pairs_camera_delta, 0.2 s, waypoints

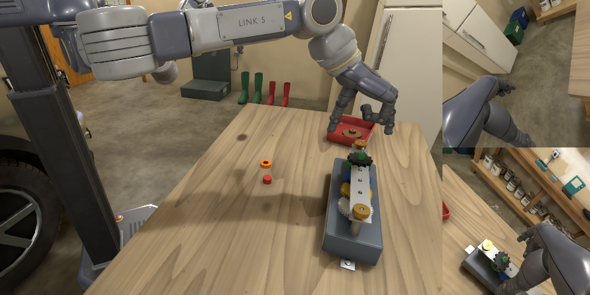R 276 -39 517, 7 84 53, 98 5 -22, 61, tips 15 -6 125, 15 97 126, 6 44 74, -10 40 66, -21 39 60. L 25 -388 1065, 5 84 54, -95 21 -25, 96, tips 15 12 123, 21 -106 124, 4 -106 125, -13 -107 122, -28 -104 102. Base. Camera 429, -5 -84 -53

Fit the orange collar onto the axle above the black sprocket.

R: position x=-32 y=-7 z=+25 rotation rx=+0.1 ry=+1.7 rz=+1.1 grip=-13 thumb thumb_x=+0 thumb_y=+10 thumb_z=-1 index index_x=+0 index_y=-11 index_z=-7 middle middle_x=+0 middle_y=+0 middle_z=+0 ring ring_x=+0 ring_y=+0 ring_z=+0 little little_x=+0 little_y=+0 little_z=+0 | L: position x=+0 y=+0 z=+0 | base forward=+0 left=+0 turn_left=+0.0
